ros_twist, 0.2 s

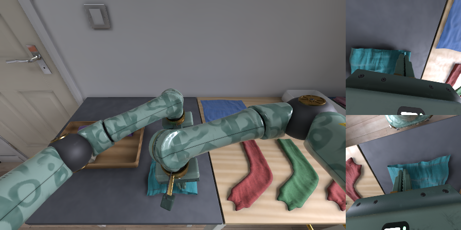R 373 -28 40, 2 -16 -99, -1 99 -16, 2. L 583 -41 40, 20 -23 -95, -3 -97 23, 2. Base. Head 0 42. Camera 193 0 499, 74 0 -67, 0 -100 0

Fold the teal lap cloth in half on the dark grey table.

right_twist: {linear: {x: 0.000, y: 0.087, z: 0.019}, angular: {x: -0.03, y: 0.00, z: 0.02}}
right_gripper: {position: 0.000}
left_twist: {linear: {x: 0.003, y: 0.085, z: 0.021}, angular: {x: 0.00, y: 0.02, z: 0.00}}
left_gripper: {position: 0.000}
cmd_vel: {linear: {x: 0.000, y: 0.000}, angular: {z: 0.00}}
head: {pan: 0.00, tilt: 0.00}
